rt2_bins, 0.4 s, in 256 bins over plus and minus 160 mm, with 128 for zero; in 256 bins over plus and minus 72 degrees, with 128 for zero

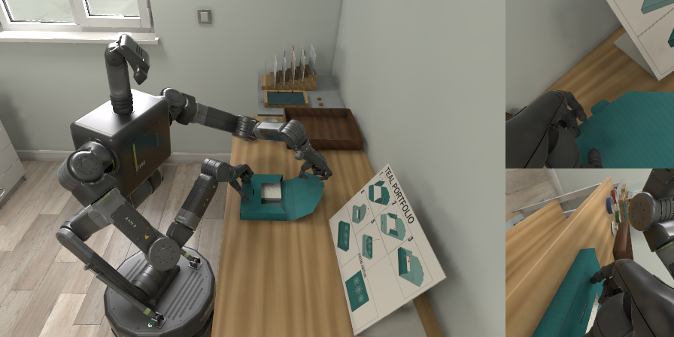R 383 171 47, 55 21 -81, -34 94 0, 64, tips 17 -9 122, 16 96 126, 6 44 75, -10 40 66, -21 39 60. L 605 287 72, -5 -2 -100, -93 -36 5, 27, tips 16 -18 106, 16 -76 107, 6 -43 74, -10 -40 66, -21 -39 60. Base. Camera 771 -752 907, -30 74 -61, 93 38 1

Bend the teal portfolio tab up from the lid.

0 128 128 128 128 128 128 90 128 128 128 128 128 128 128 128 128 128 128 128 128 128 128 115 123 144 130 123 128 189 128 128 128 128 128 128 128 128 128 128 128 128 128 128 128 128 128 128
